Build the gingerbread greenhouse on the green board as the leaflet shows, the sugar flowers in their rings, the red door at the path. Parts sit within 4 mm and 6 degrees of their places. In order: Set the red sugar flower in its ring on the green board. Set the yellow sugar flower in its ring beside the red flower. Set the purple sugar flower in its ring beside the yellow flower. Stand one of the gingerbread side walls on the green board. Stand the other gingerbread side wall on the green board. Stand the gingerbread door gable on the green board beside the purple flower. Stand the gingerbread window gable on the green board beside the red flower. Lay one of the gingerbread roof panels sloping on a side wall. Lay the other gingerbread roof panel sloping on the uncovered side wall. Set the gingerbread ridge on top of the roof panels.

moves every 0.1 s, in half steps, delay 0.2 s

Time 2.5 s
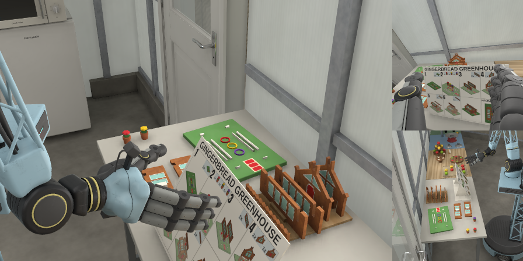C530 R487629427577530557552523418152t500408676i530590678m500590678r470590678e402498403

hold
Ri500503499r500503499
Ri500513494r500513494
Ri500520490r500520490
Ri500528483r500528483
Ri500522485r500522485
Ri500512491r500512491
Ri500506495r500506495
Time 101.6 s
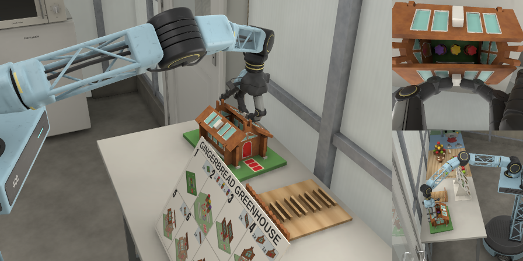C530 R541685590492600502455495589013t500478657i530626655m500514659r470625657e485581496

hold
R498502499t500503499m500495498r500502498
Rt500499500m500499500r500501500
Rm500501500
Rt500499500
R500496500t500499500m500501500r500501500
R499484497t500498500m500501500
R500462496500496500500t500494501m500505500
R500444491499488502500t500491501i500499501m500511500
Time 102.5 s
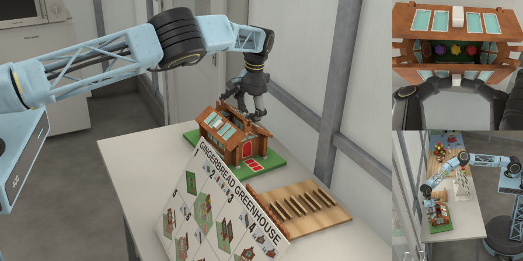C530 R541685590492600502455495589017t500477657i530626655m500516660r470625657e485581496

R501438482499476502500t500491501m500512500
R500444475499464502500t500495500
R502454469498452503500t500499500i500499501m500504500
R502468464495444504500
R502482460495442504500
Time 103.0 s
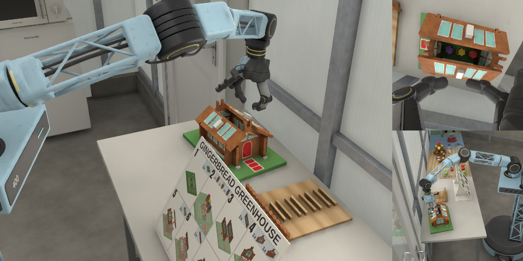C530 R541671586491600499436495577037t500468658i530626656m500528660r470625657e485574492

R501486457496442502500
R502488455496442502500
R501492457495442502500
R500496456495442502500
R501498454495442502500
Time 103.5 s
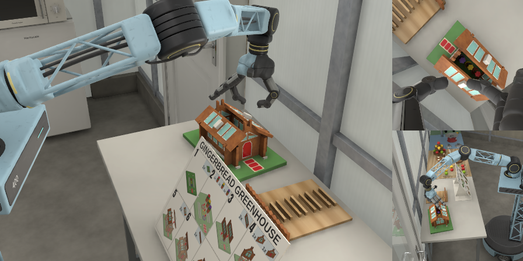C530 R541666574492599491406495533037t500469658i530625657m500529660r470625657e486571486

R502500453496442500500
R501504454496442500500
R501502454496442500500e504492456
R500502456496442500500
R499506453496442500500
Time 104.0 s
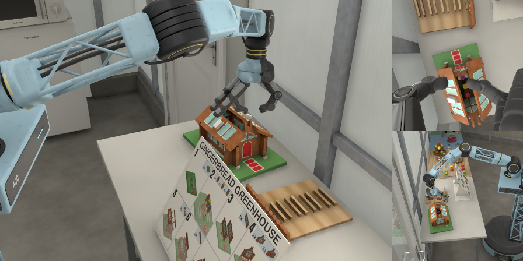C530 R542666562499599484403495478037t500469658i530625657m500529660r470625657e487568477

R499506453497442498500
R501508454497442498500
R499508453497442498500
R501510454497442498500
R499508453498442496500
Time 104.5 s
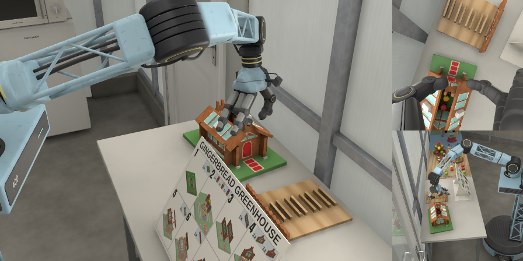C530 R542668550510598483429495430037t500469658i530625657m500529660r470625657e487564464

R499510453498442496500
R499512453498442496500
R501514454499442497500e493500427
R502512453499442497500e491502423
R502512453500442496500e489504422
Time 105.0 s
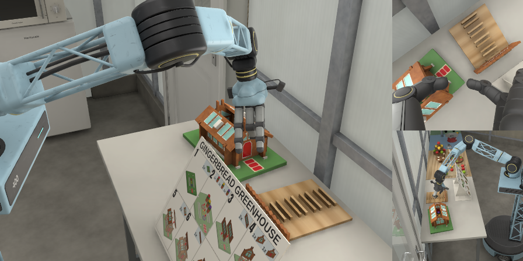C530 R542671538522597489476495403037t500469658i530625657m500529660r470625657e485561448

R501514454500440496500
R499516453502440497500
R501516454502442497500
R502516453502442497500
R501518454504442498500
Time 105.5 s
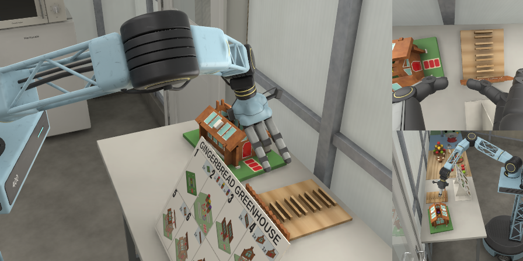C530 R543675525527596504531495405037t500469658i530625657m500529660r470625657e482562427

R501518454504442498500e481538420
R503518454504442498500e481544425
R503520458504444498500e480548429
R502520460503446499500
R502520460503446499500
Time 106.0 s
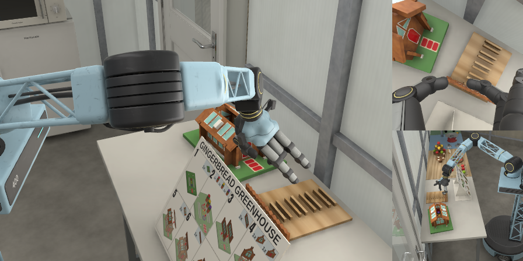C530 R543679514524595520576495435037t500469658i530625657m500529660r470625657e477570406

R504520461505446498500
R504522461505446498500
R503522463504446500500
R504524465503446499500
R504528465503446499500
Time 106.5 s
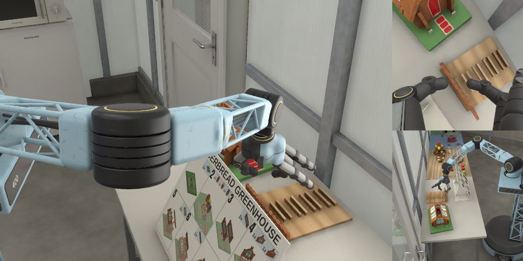C530 R544685503512594533598495480037t500469658i530625657m500529660r470625657e472584391

R504532465503448502500
R503538467503454502500
R500536475502462501500
R501528482500476500500
R500518491500488500500
